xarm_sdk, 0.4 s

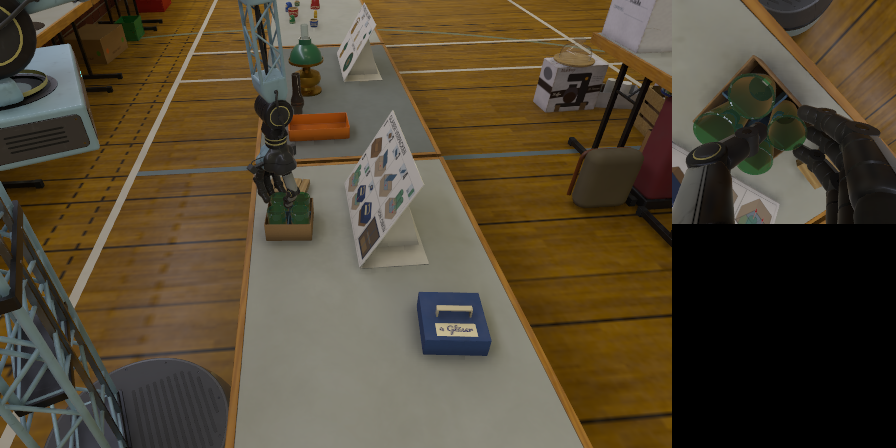R 581 187 91, -2 2 -100, -30 95 3, 49, tips 0 -34 176, 30 26 177, 0 39 179, -30 25 177. Base. Camera 208 -919 893, 35 70 -62, 89 -46 -1
arm.set_servo_cartesian([581.0, 187.5, 91.0, 178.4, -0.5, -162.7])
arm.set_gripper_position(275)
arm.move_thumb(0.0, -33.8, 176.1)
arm.move_index(30.3, 25.6, 177.2)
arm.move_middle(0.0, 38.9, 178.8)
arm.move_ring(-30.3, 24.5, 177.2)
base.move(0.0, 0.0, 0.0)

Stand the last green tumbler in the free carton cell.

arm.set_servo_cartesian([581.1, 187.6, 92.8, 178.4, -0.5, -162.7])
arm.set_gripper_position(307)
arm.move_thumb(0.0, -37.6, 176.2)
arm.move_index(30.3, 30.5, 177.2)
arm.move_middle(0.0, 42.8, 179.0)
arm.move_ring(-30.3, 29.2, 177.2)
base.move(0.2, 0.0, 0.0)
